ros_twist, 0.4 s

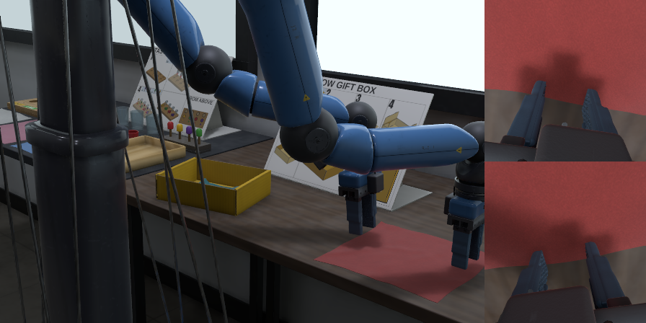R 414 -453 35, 0 0 -100, 100 3 0, 43. L 407 -230 38, 1 -11 -99, -100 -2 -1, 42. Base. Camera -687 -894 553, 70 65 -29, 68 -73 1

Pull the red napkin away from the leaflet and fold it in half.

right_twist: {linear: {x: -0.003, y: 0.001, z: -0.037}, angular: {x: 0.00, y: 0.00, z: 0.00}}
right_gripper: {position: 0.043}
left_twist: {linear: {x: 0.000, y: -0.005, z: -0.039}, angular: {x: 0.05, y: 0.02, z: 0.00}}
left_gripper: {position: 0.042}
cmd_vel: {linear: {x: 0.000, y: 0.000}, angular: {z: 0.000}}
